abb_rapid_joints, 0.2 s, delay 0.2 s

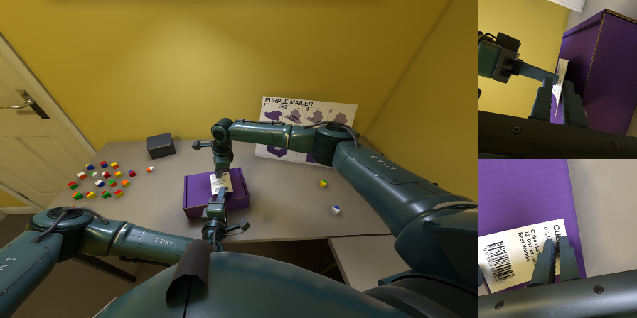R joints 76 16 -90 69 83 -73 -37, 538 -30 94, 3 16 -99, 100 1 3, 7. L joints 60 15 -118 107 -32 -87 23, 436 -34 105, 94 -29 -16, -17 0 -99, 14. Torso joints 422. Base. Head -13 43. Camera 108 -18 575, 71 -16 -69, -22 -98 0
T_ROB_R: MoveAbsJ [76.1,15.7,-89.9,69.5,83.0,-73.4,-37.1], vmax, fine, tool0;
T_ROB_R: g_MoveTo 7.3;
T_ROB_L: MoveAbsJ [59.9,15.4,-117.7,107.2,-32.2,-87.0,23.1], vmax, fine, tool0;
T_ROB_L: g_MoveTo 14.2;
Set_torso [422.0];
Set_base [0.0,0.0,0.0];
Set_head [-12.6,43.5];

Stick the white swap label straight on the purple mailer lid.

T_ROB_R: MoveAbsJ [76.4,16.1,-89.7,70.3,83.2,-73.7,-36.7], vmax, fine, tool0;
T_ROB_R: g_MoveTo 8.4;
T_ROB_L: MoveAbsJ [60.5,22.6,-120.2,115.5,-35.7,-89.1,23.0], vmax, fine, tool0;
